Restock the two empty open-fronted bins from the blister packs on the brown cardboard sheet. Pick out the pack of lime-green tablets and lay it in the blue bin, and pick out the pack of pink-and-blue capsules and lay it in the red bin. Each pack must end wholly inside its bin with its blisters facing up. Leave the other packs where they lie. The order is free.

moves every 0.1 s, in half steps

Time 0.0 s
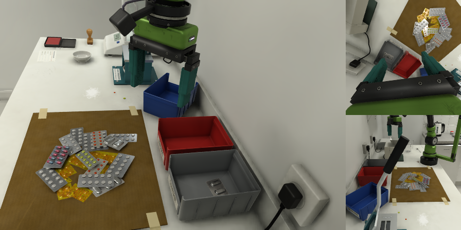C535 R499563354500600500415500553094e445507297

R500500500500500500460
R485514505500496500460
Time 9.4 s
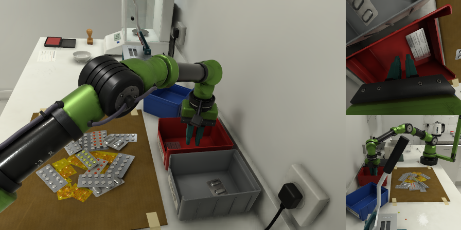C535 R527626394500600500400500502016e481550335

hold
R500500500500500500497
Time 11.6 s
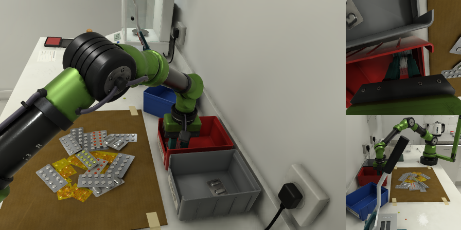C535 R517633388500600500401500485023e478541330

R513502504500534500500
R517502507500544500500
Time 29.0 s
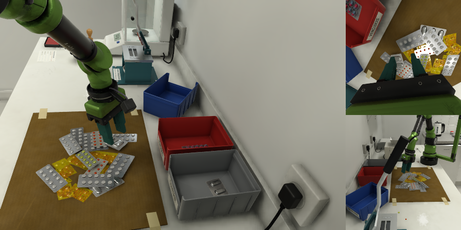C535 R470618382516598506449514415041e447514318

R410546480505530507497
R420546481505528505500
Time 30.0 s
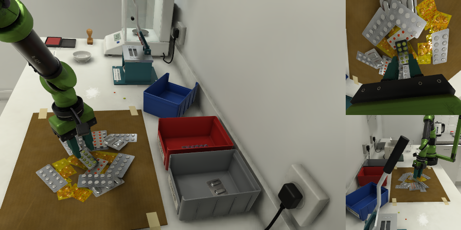C535 R452629378514599506432514428029e441515321

R504518501
R504522503502500502500
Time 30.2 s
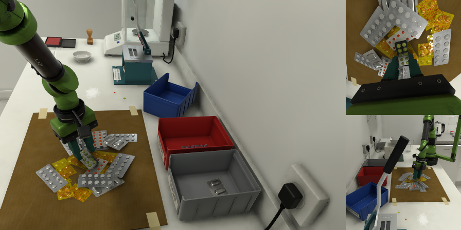C535 R453631378513599506432513428029e441516322

R504522501
R502518500
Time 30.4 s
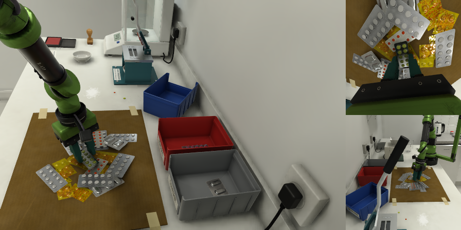C535 R453633378512599506432513428029e442517324

R502514500
hold
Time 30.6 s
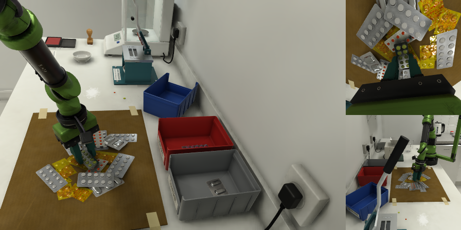C535 R453634378512599506432513428029e442517325

R500504500
hold
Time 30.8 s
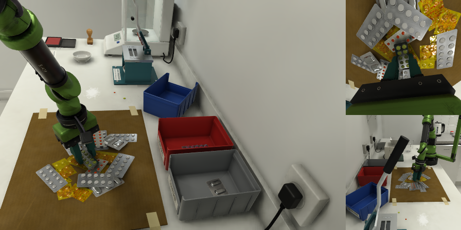C535 R453634378512599506432513428029e442517325

hold
R500504500500500500497
R500504500500500500496
hold
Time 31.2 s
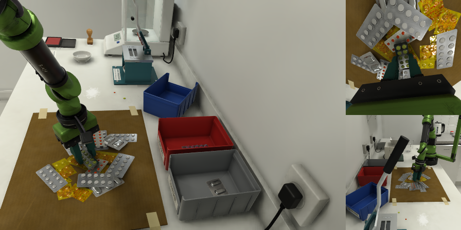C535 R453634378512599506432513428029e442517325

hold
hold
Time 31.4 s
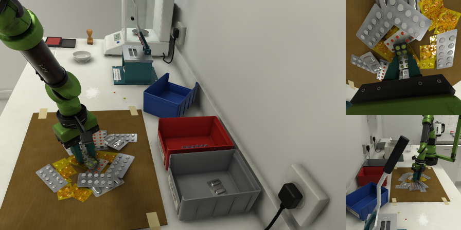C535 R453634378512599506432513428025e442517325

R500504500500500500497
hold
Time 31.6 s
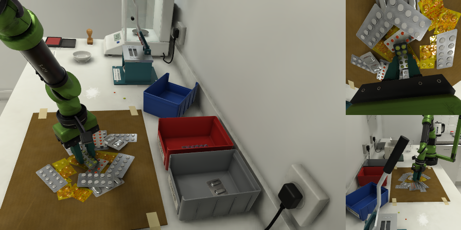C535 R453634378512599506432513428025e442517325

hold
R500492500500498498496
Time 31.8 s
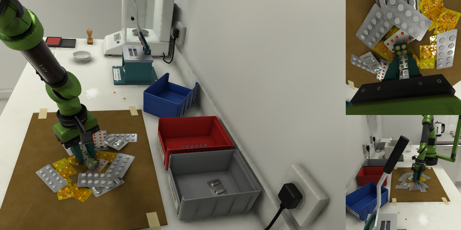C535 R453634378512599506432513428025e443517325

R500472500500498498509
R500452500500500500500
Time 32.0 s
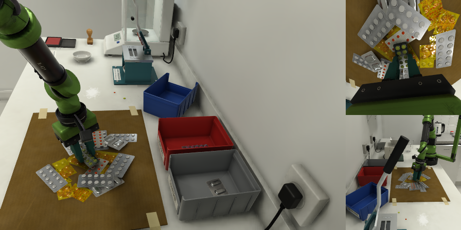C535 R453632378513599506433513427025e442516323

R500440500
R500450500
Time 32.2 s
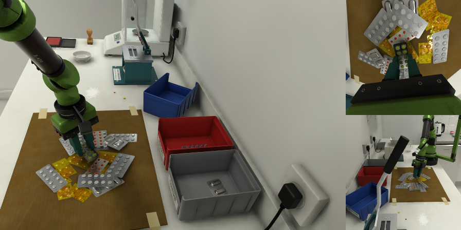C535 R453626378512599506432513428025e441514319

R500474500
hold
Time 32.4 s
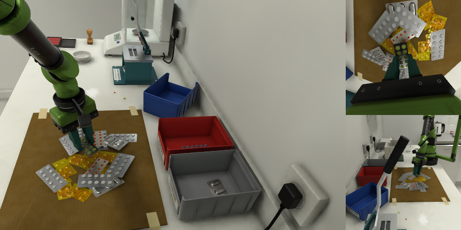C535 R453622378512599506432513428025e441513317

hold
hold
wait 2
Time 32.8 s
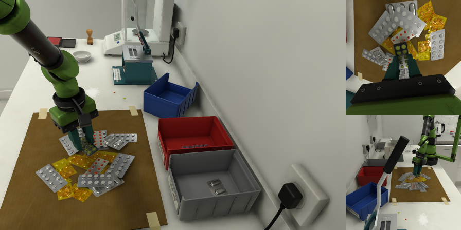C535 R453622378512599506432513428025e441513317

R521490528506514499500
R543478557514528501500
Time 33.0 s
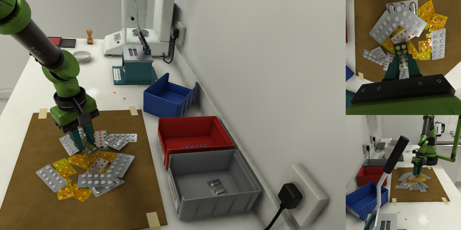C535 R455622380513599507429514431025e441513318

R558472574518536501500
R564470581520540502500
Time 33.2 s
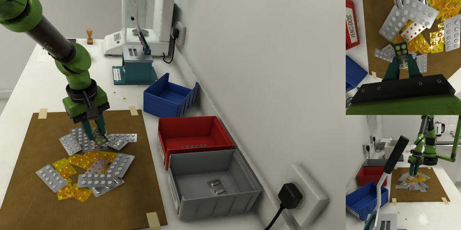C535 R461619388514598512421518441025e443515320

R568470586520542504500
R568470586522542504500
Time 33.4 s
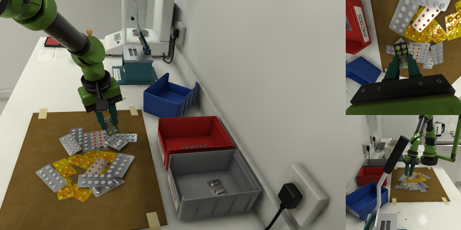C535 R468615397515598516413521456025e445517324

R568472586524542504500
R568476586524542504500
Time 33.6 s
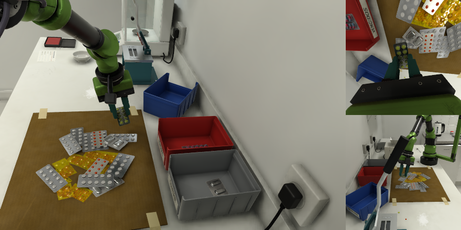C535 R475612406516596522407522472025e447520327

R567478588523540506500
R569478588523540508500
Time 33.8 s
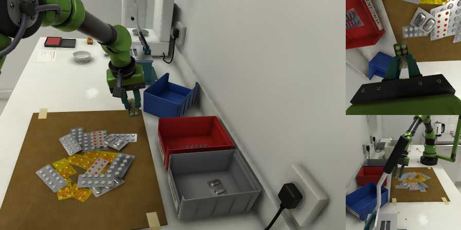C535 R482610415518595527403521488025e450524332

R569480588524540511500
R567484588524540511500
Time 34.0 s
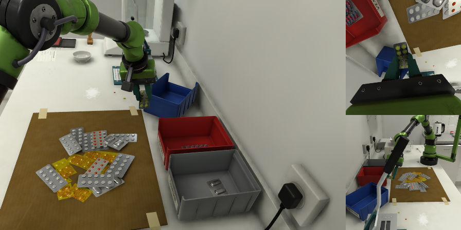C535 R490608425518593532402518505025e453530337

R567484588526540511500
R566486585524540513500
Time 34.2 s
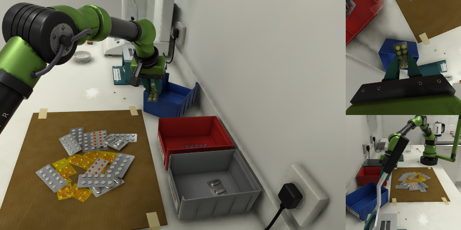C535 R497606434520590538403513521025e456537342

R554498569520532512500
R539512554515522509500
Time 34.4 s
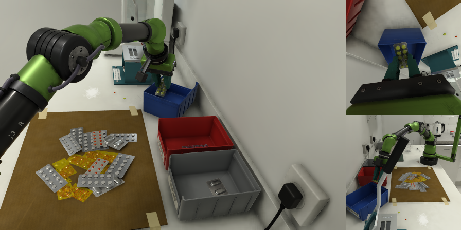C535 R503605441521589542406506534025e460547347

R533516545513518506500
R528530536511514504500
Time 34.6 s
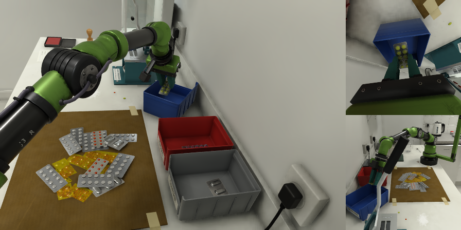C535 R507607446521587544408502540025e462557350

R516560523
R508582514502502500500
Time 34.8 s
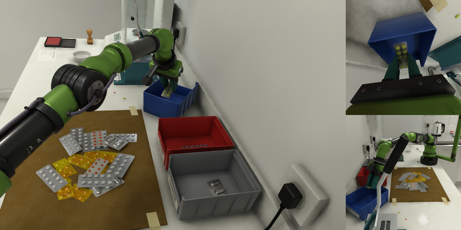C535 R509613449522586546410500543025e463564352

R502578509
R503562505
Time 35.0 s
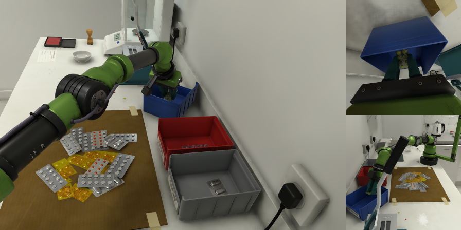C535 R509622450522586546410500543025e464569353

R501546504
R502532502
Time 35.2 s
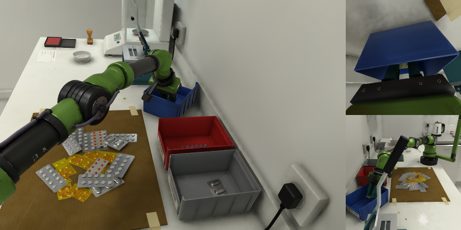C535 R510627450522586546410500543025e464572353

hold
R500504500
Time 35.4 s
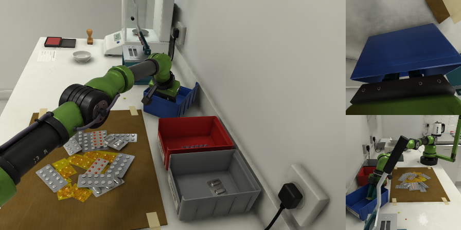C535 R510629450522586546410500543025e464574353

hold
hold
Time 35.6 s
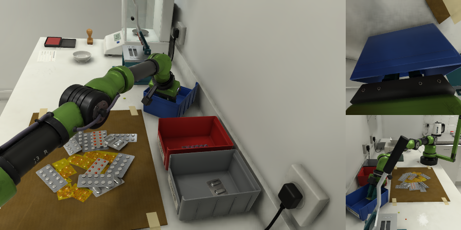C535 R510629450522586546410500543025e464574354

R498500500500500500523
hold
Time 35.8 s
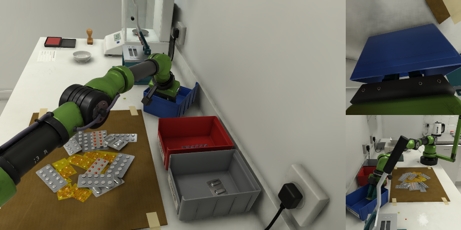C535 R510629450522586546410500543025e464574353

hold
hold
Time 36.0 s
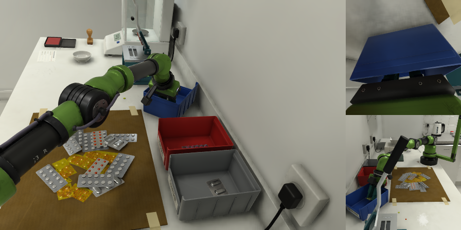C535 R509629450522586546410500543034e464573353

hold
hold
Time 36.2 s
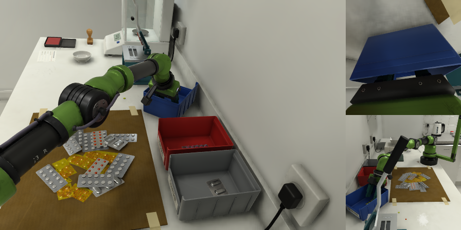C535 R509629450522586546410500543048e464573353

R500488500
R500460498
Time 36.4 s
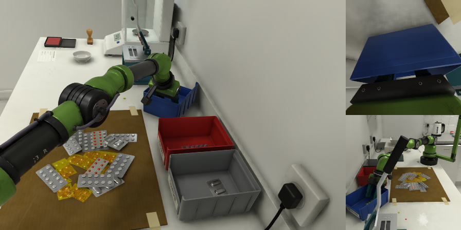C535 R509628450522586546410500543048e464573353

R499430494
R496412489
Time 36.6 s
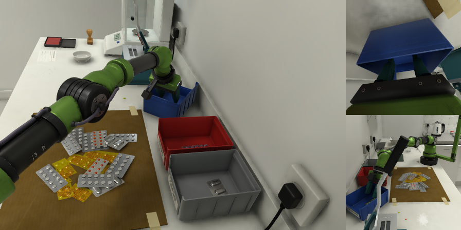C535 R509621450522586546410500543048e464568353

R493404484498500502500
R489402480
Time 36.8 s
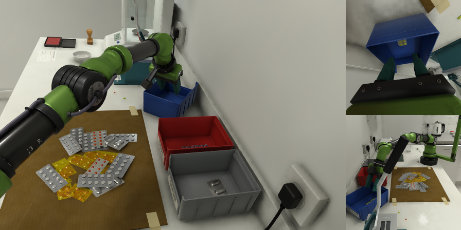C535 R509611448522586546410500543048e463562352

R488404475498500502500
R485410471496500501500
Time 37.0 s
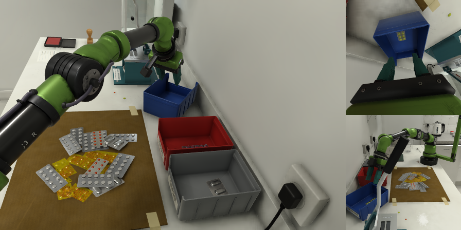C535 R507600446521587545410500543048e462555349

R485420469496500501500
R487434471496500501500
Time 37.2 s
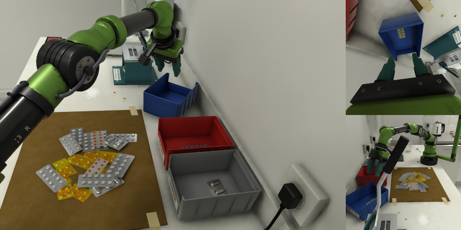C535 R506592442521587544410500543048e460548347

R492452478
R496476489498500502500
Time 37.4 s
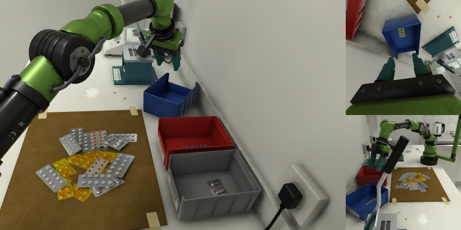C535 R505586440521588543410500543048e460545346

hold
hold
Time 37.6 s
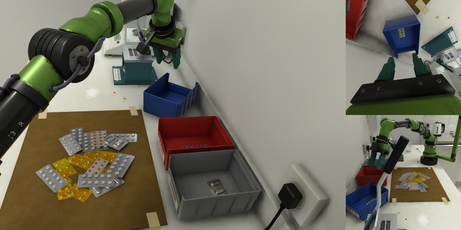C535 R505585439520588542410500543048e460545346

hold
hold
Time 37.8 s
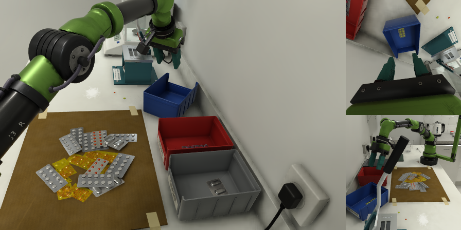C535 R505585439520588542410500543048e460545346

hold
hold
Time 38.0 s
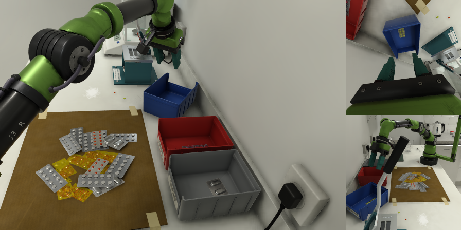C535 R505585439520588542410500543048e460545346

hold
hold
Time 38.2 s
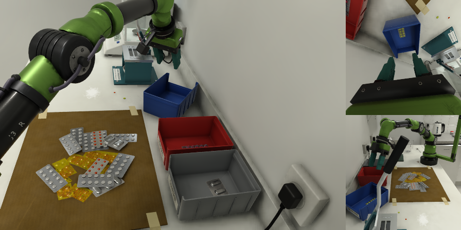C535 R505585440520588542410500543048e460545346

hold
hold
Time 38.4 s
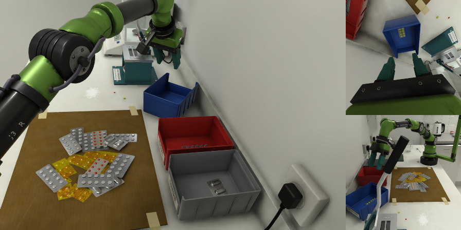C535 R505585440520588542410500543048e460545346

done
